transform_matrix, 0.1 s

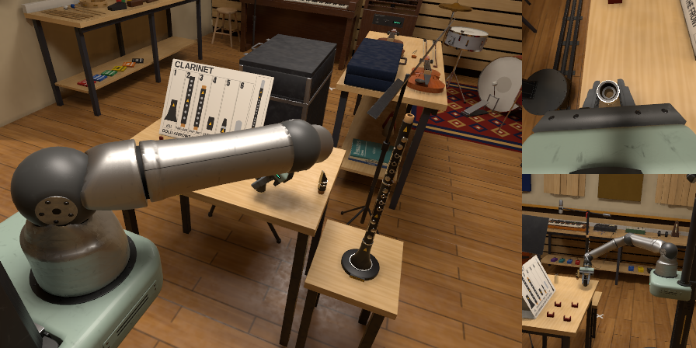R 615 -84 796, -8 69 -72, 99 12 0, 31. Base. Camera -228 -403 1467, 77 28 -58, 38 -92 6
matrix: -0.081 0.993 -0.083 0.615 0.719 0.116 0.685 -0.084 0.690 -0.004 -0.724 0.796; gripper: 0.031
base: 0.000 0.000 0.000

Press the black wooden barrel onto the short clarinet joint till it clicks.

matrix: -0.080 0.993 -0.083 0.615 0.718 0.115 0.686 -0.084 0.691 -0.004 -0.723 0.821; gripper: 0.021
